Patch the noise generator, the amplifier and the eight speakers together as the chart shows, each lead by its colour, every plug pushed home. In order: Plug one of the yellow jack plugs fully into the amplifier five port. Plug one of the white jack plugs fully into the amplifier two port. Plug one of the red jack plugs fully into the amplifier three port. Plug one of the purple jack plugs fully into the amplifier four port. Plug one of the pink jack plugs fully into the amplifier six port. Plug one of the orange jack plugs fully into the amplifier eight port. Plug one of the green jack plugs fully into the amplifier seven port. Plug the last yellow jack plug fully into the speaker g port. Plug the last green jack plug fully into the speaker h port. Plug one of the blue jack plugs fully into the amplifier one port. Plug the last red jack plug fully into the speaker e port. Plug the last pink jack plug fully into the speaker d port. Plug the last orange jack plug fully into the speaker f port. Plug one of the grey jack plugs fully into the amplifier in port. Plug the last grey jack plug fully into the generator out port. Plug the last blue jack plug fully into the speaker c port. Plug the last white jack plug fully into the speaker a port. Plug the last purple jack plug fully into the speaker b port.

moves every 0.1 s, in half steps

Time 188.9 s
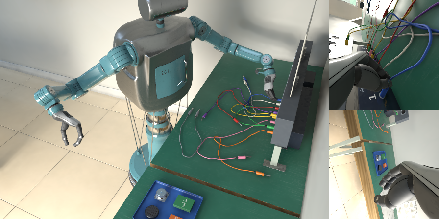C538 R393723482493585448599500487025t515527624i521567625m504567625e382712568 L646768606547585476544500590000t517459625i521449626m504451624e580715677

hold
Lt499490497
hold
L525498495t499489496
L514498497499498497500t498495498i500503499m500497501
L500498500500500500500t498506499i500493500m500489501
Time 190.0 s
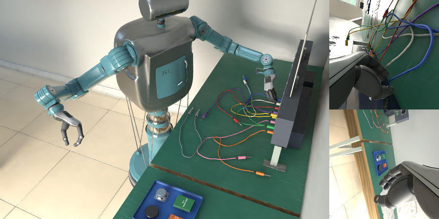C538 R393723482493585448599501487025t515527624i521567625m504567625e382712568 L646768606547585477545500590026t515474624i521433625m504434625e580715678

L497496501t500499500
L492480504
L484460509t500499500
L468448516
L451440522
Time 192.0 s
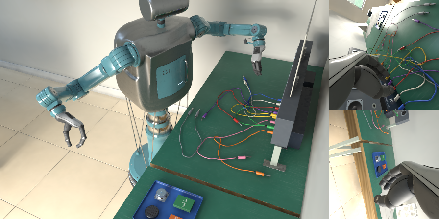C538 R398723479494585448600501490025t515527624i521567625m504567625e383712565 L621728618531594486542500591024t515473624i521434625m504434625e575698696

L500500500 B499497533
B499497541
B499497548
B499496554
B499495561
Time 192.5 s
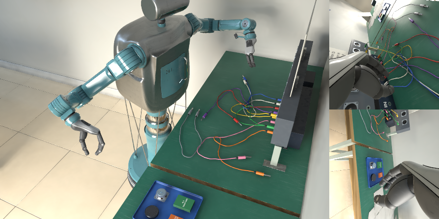C538 R420723466503585448600501508025t515527624i521567625m504567625e390712550 L616728642533594491525500597024t515473624i521434625m504434625e558698710

B498495566
B498495571
B498495575
B498494578
B498494580
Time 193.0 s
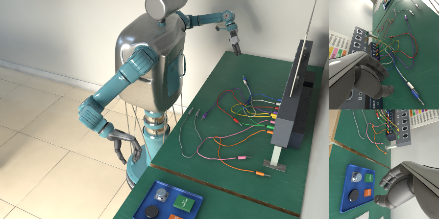C538 R461723455518585451594501535025t515527624i521567625m504567625e407712527 L600728678534594501497500600024t515473624i521434625m504434625e526698727

B498494582
B498494582
B498494582
B498494580
B499494578
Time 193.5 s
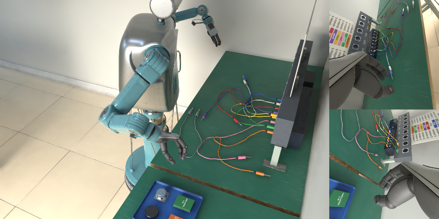C538 R507723455532585459578501562025t515527624i521567625m504567625e434712508 L571728710532594511467500594024t515473624i521434625m504434625e486698734

B499495575
B498495571
B498495566
B498496560
B499496554
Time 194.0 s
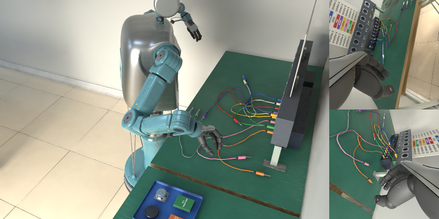C538 R543723466541585468560501580025t515527624i521567625m504567625e460712499 L540728729529594519444500583024t515473624i521434625m504434625e451698731

B499496548
B499497541
B499498533
B499498524
B500499516
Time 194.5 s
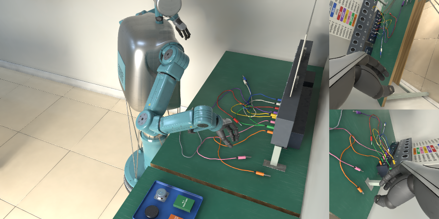C538 R560723476545585474549501587025t515527624i521567625m504567625e475712497 L523728736526594523434500575024t515473624i521434625m504434625e433698725

B500500508
hold
hold
hold
hold
hold
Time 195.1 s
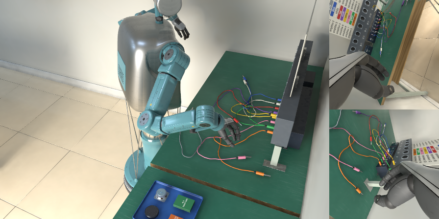C538 R561723476546585474549501587025t515527624i521567625m504567625e477712497 L522728737525594523433500574024t515473624i521434625m504434625e431698725

hold
Re511512504
Re528530510
Re539538515
Re543538516
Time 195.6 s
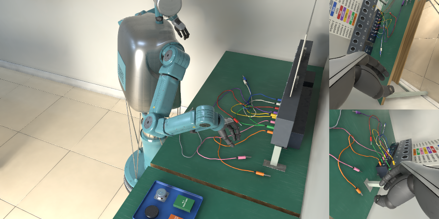C538 R561723476546585474548500587025t515527624i521567625m504567625e481718499 L522728737525594523433500574024t515473624i521434625m504434625e431698725

Re543534516
hold
hold
hold
R514498520500510504500e489492496
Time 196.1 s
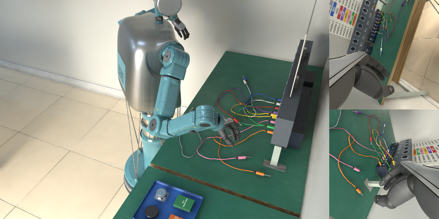C538 R561723476546585474549501587025t515527624i521567625m504567625e487722501 L522728737525594523433500574024t515473624i521434625m504434625e431698725

R532496546502522511500e490488492
R551496576506534517500
R564494598511544521500
R574492611514552525500
R578492617516556525500
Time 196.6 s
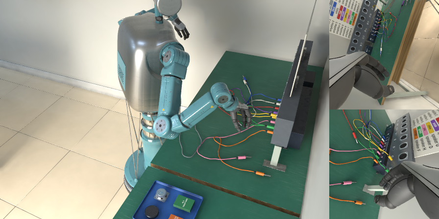C538 R575721499517594469577507564025t515527624i521567625m504567625e493719496 L522728737525594523433500574024t515473624i521434625m504434625e431698725

R580492617519556522500
R580492617523556519500
R579494619525558518500
R574500617524556515500
R557516611522546508500
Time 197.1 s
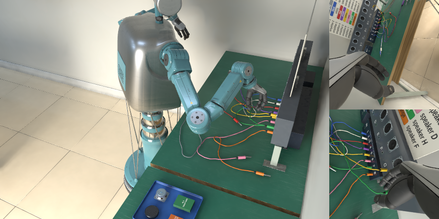C538 R594721531489598486597514521025t515527624i521567625m504567625e526703487 L522728737525594523433500574024t515473624i521434625m504434625e431698725

R537534608521534501500
R513558607517518496500
R493578604510502489500
R472594598506490485500
R460600590502482484500
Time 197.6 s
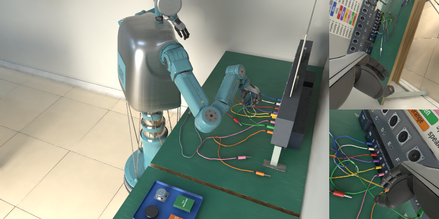C538 R593740558495600496599505516025t515527624i521567625m504567625e536708494 L522728737525594523433500574024t515473624i521434625m504434625e431698725

R458602578500478483500
R462600567500480483500
R473586543500486489500
R486570520
R496542505501498498500
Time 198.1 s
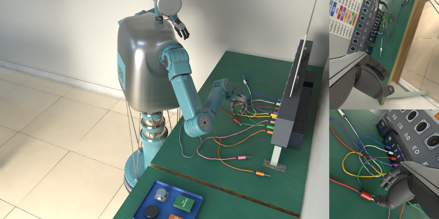C538 R587762570505600495596496528025t515527624i521567625m504567625e526721501 L522728737525594523433500574024t515473624i521434625m504434625e431698725

R500516500e497500497
hold
hold
hold
hold
R493510514500494500500
